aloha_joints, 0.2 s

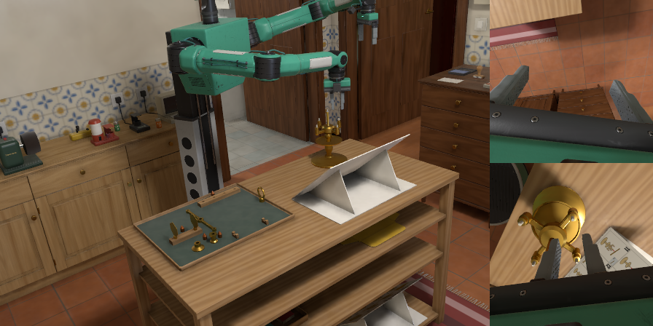R joints 86 -2 -96 71 -92 83 -41, 597 133 250, 0 0 -100, 91 41 0, 30. L joints 107 57 -91 85 -82 104 -101, 623 420 483, 0 0 -100, -77 64 0, 110. Torso joints 753. Base. Camera 1444 -1738 902, -54 74 -40, 83 55 -10
[1.870, 0.991, -1.588, 1.484, -1.428, 1.818, -1.759, 1.00, 1.504, -0.033, -1.672, 1.245, -1.605, 1.452, -0.708, 0.27, 0.753, 0.000, 0.000, 0.000]

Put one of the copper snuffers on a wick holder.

[1.871, 0.990, -1.588, 1.484, -1.428, 1.819, -1.758, 1.00, 1.571, 0.073, -1.631, 1.347, -1.557, 1.511, -0.718, 0.27, 0.753, 0.000, 0.000, 0.000]
